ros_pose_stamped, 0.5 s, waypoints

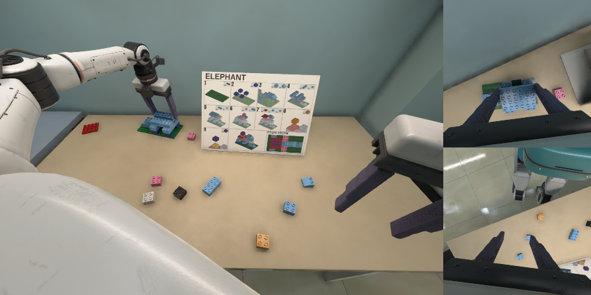R 350 -120 233, 0 0 -100, 0 100 0, 70. L 542 569 80, 17 4 -99, 23 -97 0, 94. Base. Head 30 47. Camera 139 40 503, 60 34 -73, 50 -87 0
right_pose: {position: {x: 0.3495, y: -0.1197, z: 0.2332}, orientation: {x: 0.000, y: 1.000, z: 0.001, w: 0.000}}
right_gripper: {position: 0.0701}
left_pose: {position: {x: 0.5420, y: 0.5687, z: 0.0797}, orientation: {x: -0.990, y: -0.116, z: -0.085, w: 0.008}}
left_gripper: {position: 0.0944}
base: {forward: 0.0000, left: 0.0000, turn_left: 0.000}
head: {pan: 0.524, tilt: 0.813}

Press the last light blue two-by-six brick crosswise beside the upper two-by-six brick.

left_pose: {position: {x: 0.5406, y: 0.5691, z: 0.0696}, orientation: {x: -0.990, y: -0.117, z: -0.085, w: 0.009}}
left_gripper: {position: 0.0844}
base: {forward: 0.0001, left: 0.0001, turn_left: 0.000}
